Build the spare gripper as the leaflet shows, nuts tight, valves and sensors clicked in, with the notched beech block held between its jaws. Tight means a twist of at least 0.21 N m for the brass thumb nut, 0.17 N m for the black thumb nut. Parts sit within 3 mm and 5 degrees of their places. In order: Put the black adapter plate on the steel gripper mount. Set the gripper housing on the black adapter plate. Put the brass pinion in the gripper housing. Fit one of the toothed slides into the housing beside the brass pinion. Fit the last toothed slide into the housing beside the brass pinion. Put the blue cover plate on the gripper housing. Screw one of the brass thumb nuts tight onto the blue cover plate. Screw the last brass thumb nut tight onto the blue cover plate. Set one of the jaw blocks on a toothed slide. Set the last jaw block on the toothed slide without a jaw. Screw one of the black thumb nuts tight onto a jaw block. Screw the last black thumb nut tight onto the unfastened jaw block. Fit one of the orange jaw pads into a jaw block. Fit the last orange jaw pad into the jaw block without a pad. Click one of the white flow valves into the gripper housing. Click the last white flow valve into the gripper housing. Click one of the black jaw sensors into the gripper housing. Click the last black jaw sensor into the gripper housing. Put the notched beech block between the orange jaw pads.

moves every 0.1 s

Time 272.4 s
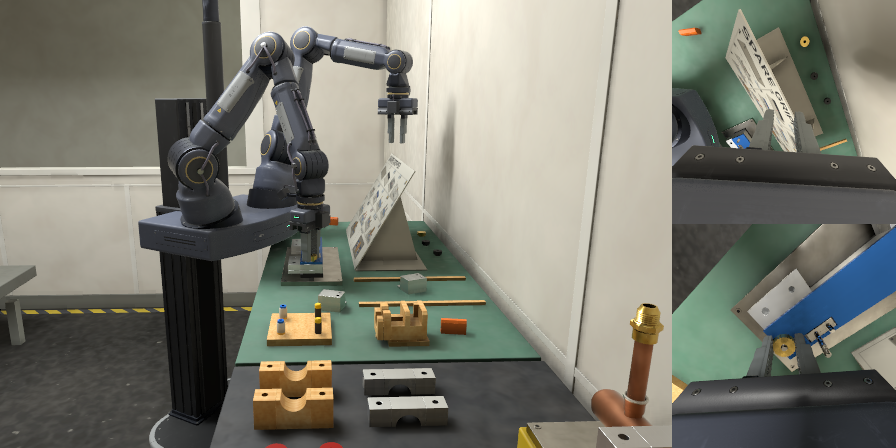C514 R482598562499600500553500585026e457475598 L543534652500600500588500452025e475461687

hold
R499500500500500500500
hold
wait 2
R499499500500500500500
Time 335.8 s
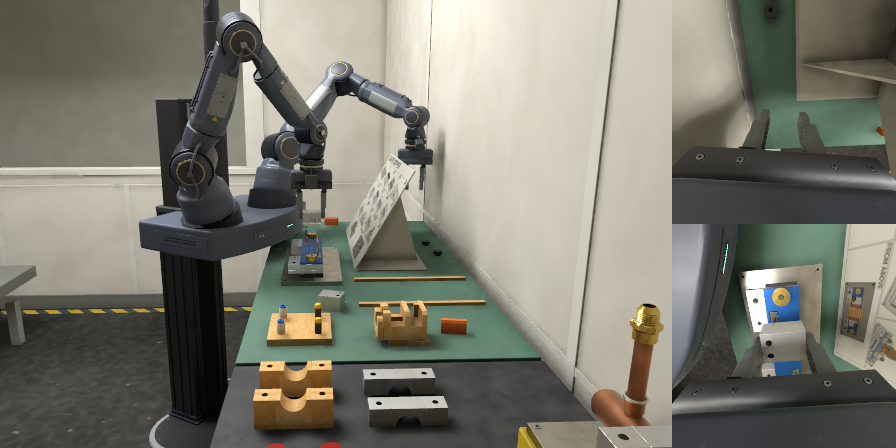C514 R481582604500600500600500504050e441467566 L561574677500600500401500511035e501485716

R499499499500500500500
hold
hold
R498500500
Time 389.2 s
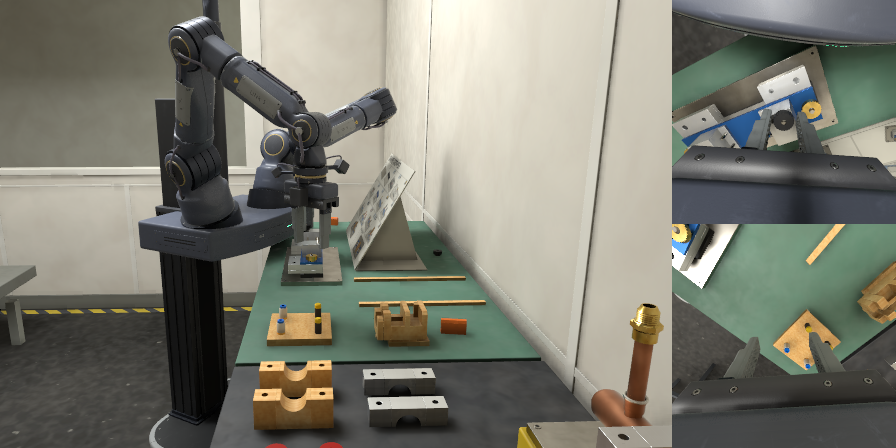C514 R484575511500600500575500434062e424473539 L477590607500600500545500590031e529507659

L499500501500445500500e493486499
L499500501500445500500
L499499501500445500500e492486499
L500499501500445500500
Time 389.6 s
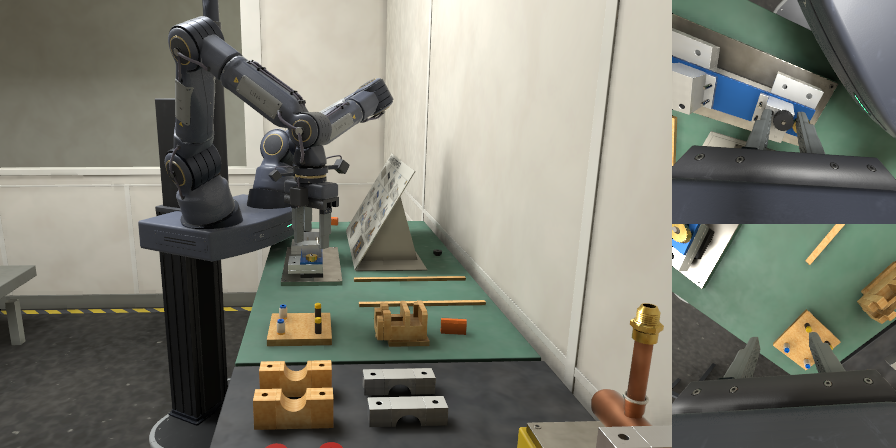C514 R484575511500600500575500434062e424473539 L476590607500600500459500591031e526500658

L500500501500445500500
L499499500500445500500e491486499
L499499500500444501500
L500499501500444501500
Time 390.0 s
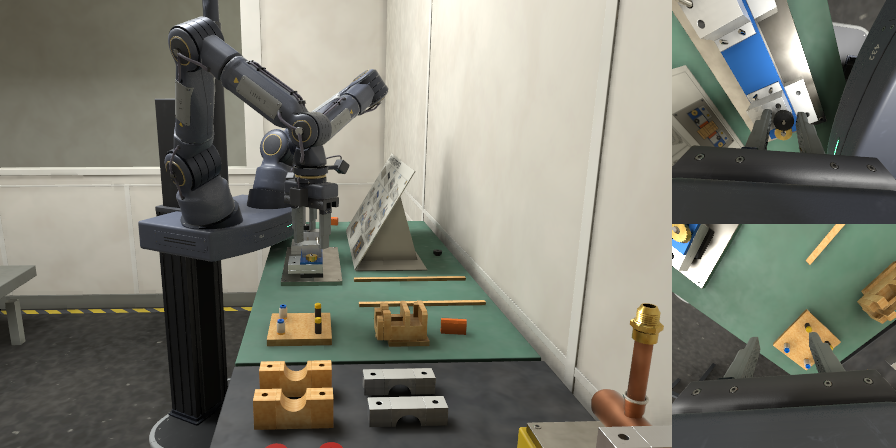C514 R484575511500600500575500434062e424473539 L477590607500600500406500535031e522494658

L500500501500445500500e489485498
L499500501501446500500
L499500501500444500500
L499499501500444500500e487486499
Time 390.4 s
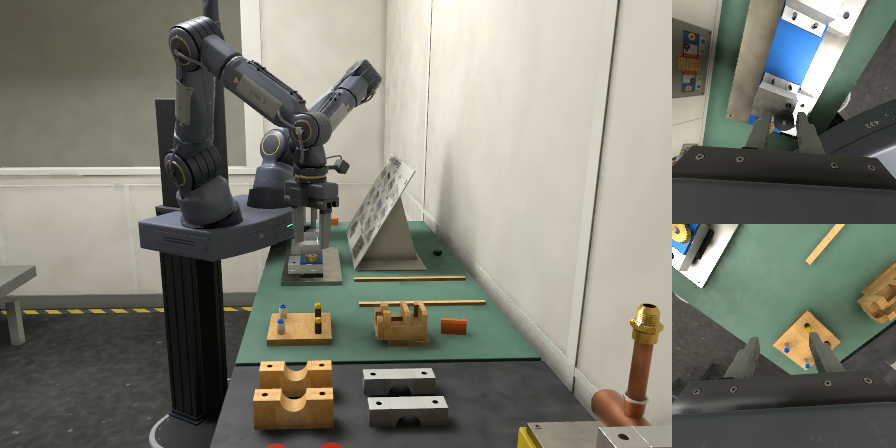C514 R484575511500600500575500434062e424473539 L477590607500600500405500469031e517487657

L499499501500444500500
L499499501500445500500
L500499501500456500500e490489498
L500499501500477500500
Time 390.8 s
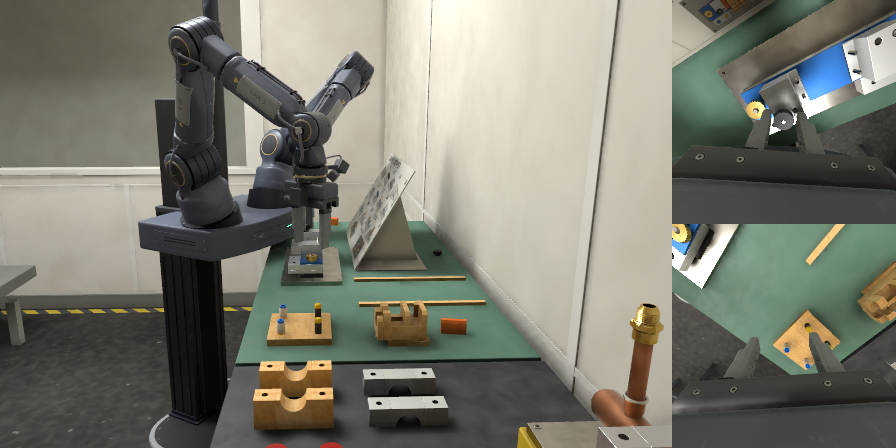C514 R484574511500600500575500434062e424473539 L476590607500600500454500411031e511482656

L500500501
hold
L499500501500500500469
hold
hold
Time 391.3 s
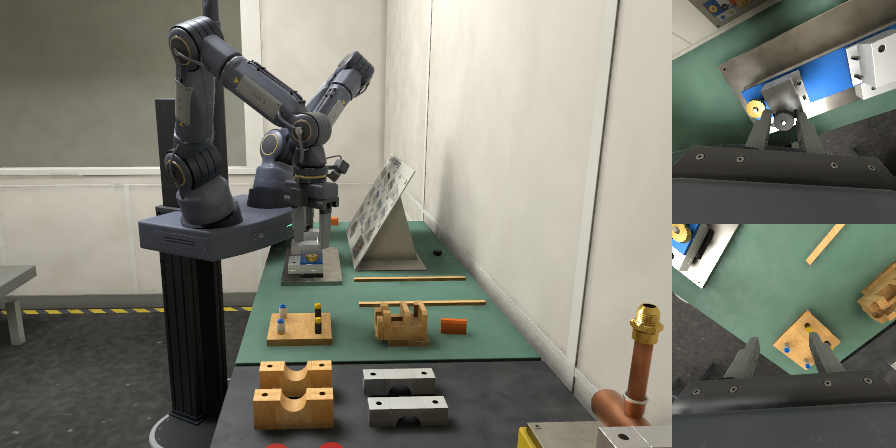C514 R484575511500600500575500434062e424473539 L477590607500600500456500410031e511482656

hold
hold
hold
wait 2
L499499501500522500500
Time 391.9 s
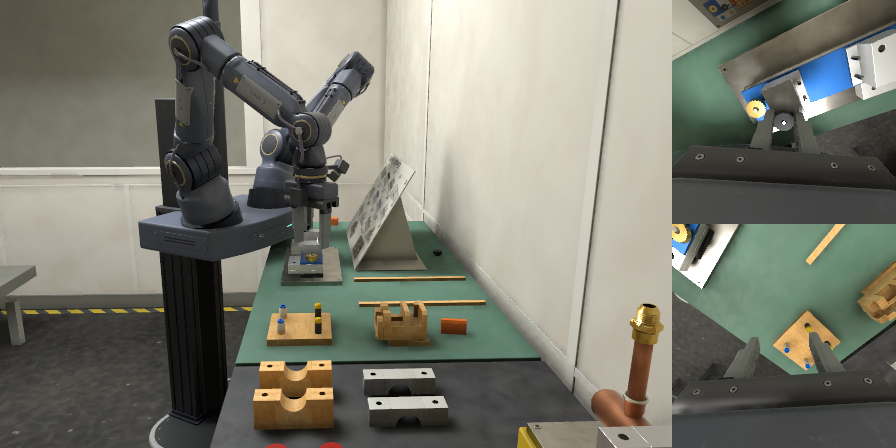C514 R484575511500600500575500434062e424473539 L477590607500600500455500410024e511482656

L499499501500544500500
L499499501499555500500e516516504
L499499501499557500500
L499499501500556500500
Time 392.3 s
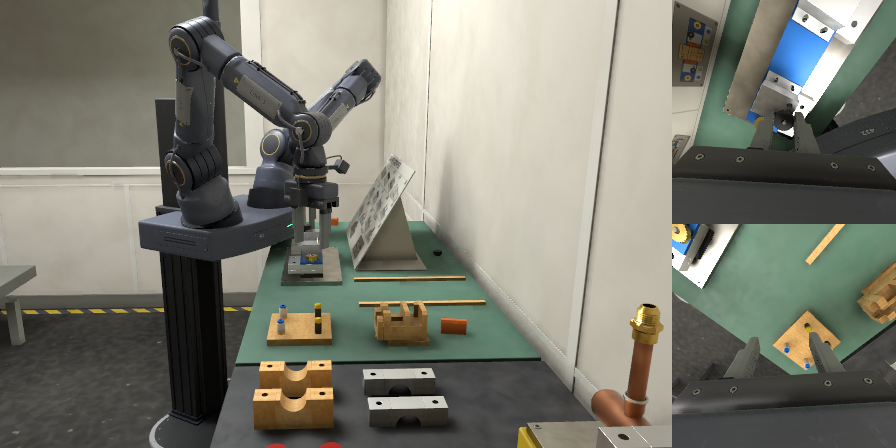C514 R485575511500600500575500434062e424473539 L477590607500600500405500469024e516487657

L499499501500557500500e514517503
L499499501500556500500
L499499501500556501500
L499499501500556500500e513517503
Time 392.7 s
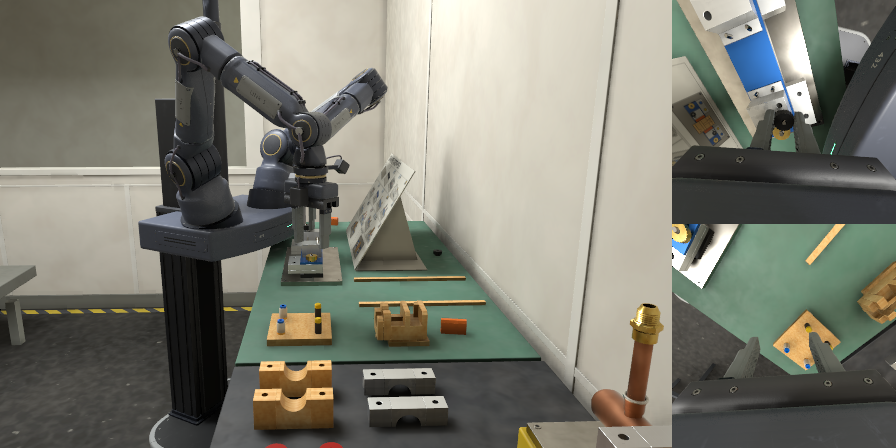C514 R484575511500600500575500434062e424473539 L477590607500600501412500547024e521493658

L499499501499556500500
L499500501499555500500
L499499501500556501500e511517502
L499499501500556500500
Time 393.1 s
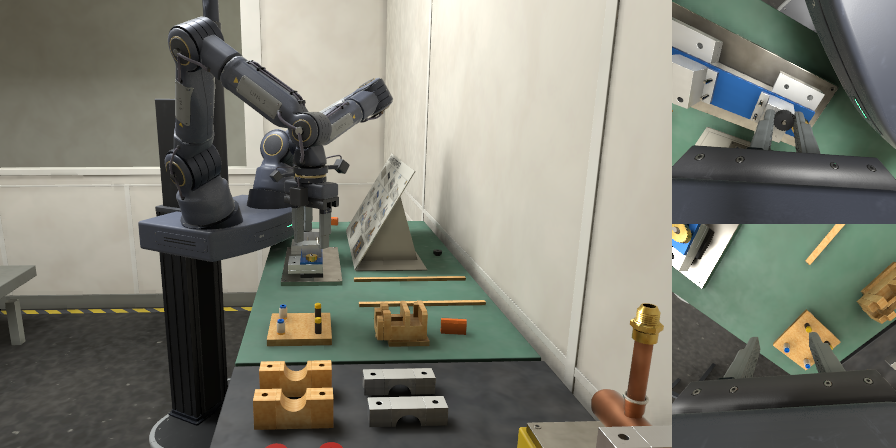C514 R484574511500600500575500434062e424473539 L477590607500600500471500596024e526500658

L499499501500556500500e510518500
L499499501499556500500
L499499501500557500500
L499499501500556500500e508516501
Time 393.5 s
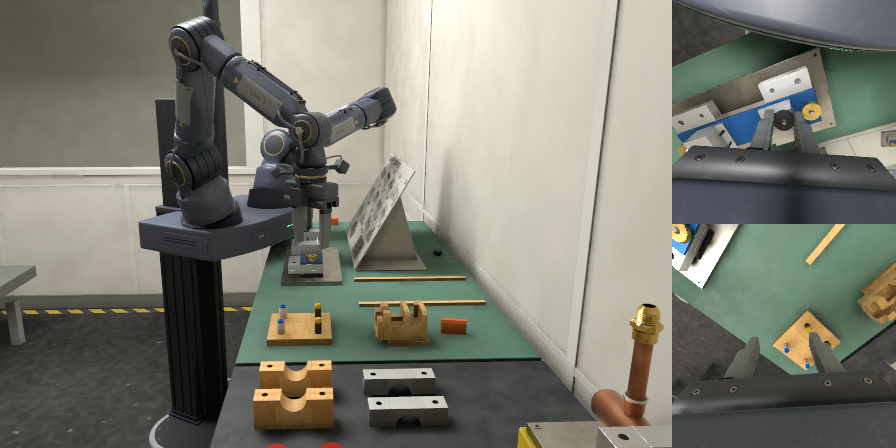C514 R484575511500600500575500434062e424473539 L477590607500600500539500592024e529506658

L499499501500557500500
L499499501499556501500
L499499501500553500500e506515500
L499499501500535500500
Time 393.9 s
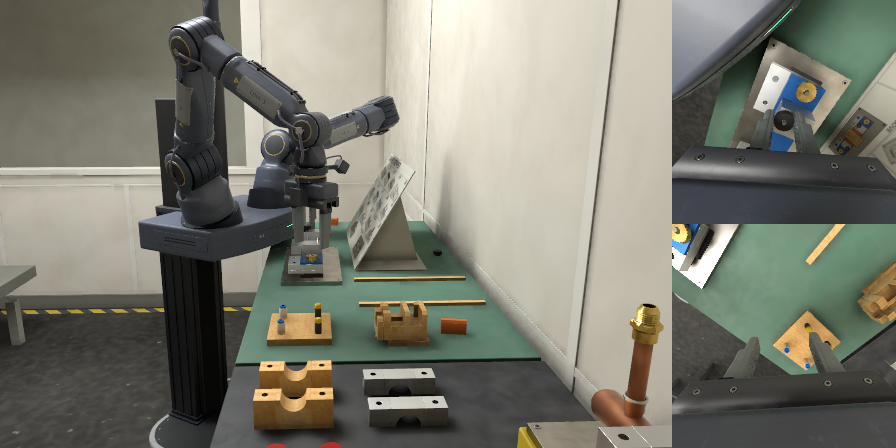C514 R484575511500600500575500434062e424473539 L477590607500600500592500538024e532512658

hold
L499499500499503501500
hold
hold
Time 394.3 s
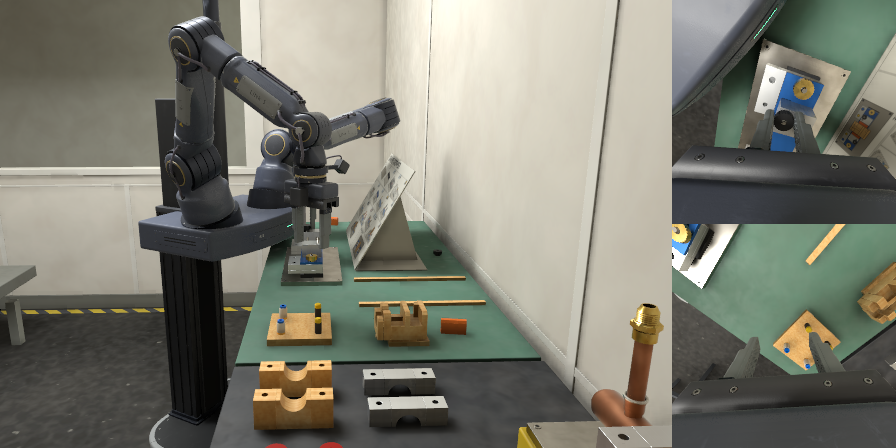C514 R484575511500600500575500434062e424473539 L477590607500600500596500526024e532514659

L499500501500523500500
L499500501500541500500
L499500501500535500500
hold
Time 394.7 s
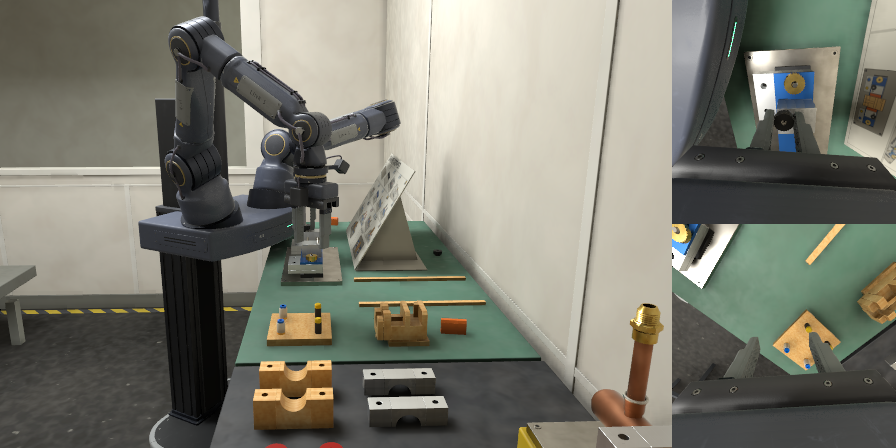C514 R484575511500600500575500434062e424473539 L477590607500600500599500488024e533515658

hold
hold
L498499501500501500514
hold
hold
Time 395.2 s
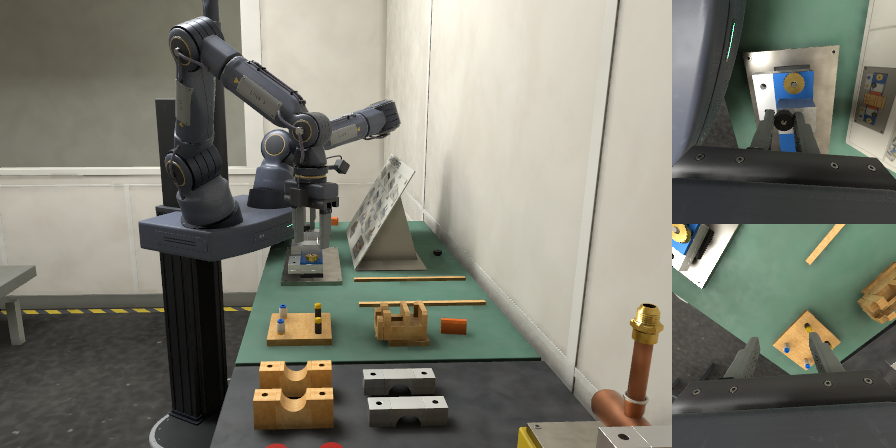C514 R484575511500600500575500434062e424473539 L477590607500600500599500487030e533515658

hold
L500500501
Le503506502
hold
